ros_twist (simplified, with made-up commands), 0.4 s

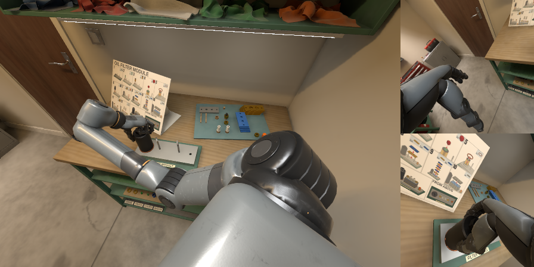R 601 -215 120, 2 1 -100, -12 -99 -1, 57, tips 14 9 123, 27 80 125, 6 84 124, -14 43 57. L 545 270 254, 0 0 -100, -100 0 0, 96, tips 17 13 122, 29 -106 123, 6 -107 125, -18 -107 121. Base. Head -48 48. Camera 105 -59 623, 45 -50 -74, -74 -67 0

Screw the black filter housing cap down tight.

right_twist: {linear: {x: 0.002, y: 0.000, z: 0.020}, angular: {x: 0.00, y: 0.00, z: 0.00}}
right_gripper: {position: 0.058}
right_thumb: {thumb_x: -0.001, thumb_y: -0.074, thumb_z: 0.009}
right_index: {index_x: 0.002, index_y: 0.028, index_z: 0.003}
right_middle: {middle_x: 0.000, middle_y: 0.039, middle_z: 0.006}
right_ring: {ring_x: 0.000, ring_y: 0.000, ring_z: 0.000}
left_twist: {linear: {x: -0.001, y: 0.001, z: -0.001}, angular: {x: 0.00, y: 0.00, z: 0.00}}
left_gripper: {position: 0.096}
left_thumb: {thumb_x: 0.000, thumb_y: 0.000, thumb_z: 0.000}
left_index: {index_x: 0.000, index_y: 0.000, index_z: 0.000}
left_middle: {middle_x: 0.000, middle_y: 0.000, middle_z: 0.000}
left_ring: {ring_x: 0.000, ring_y: 0.000, ring_z: 0.000}
cmd_vel: {linear: {x: 0.000, y: 0.000}, angular: {z: -0.005}}
head: {pan: 0.00, tilt: 0.00}
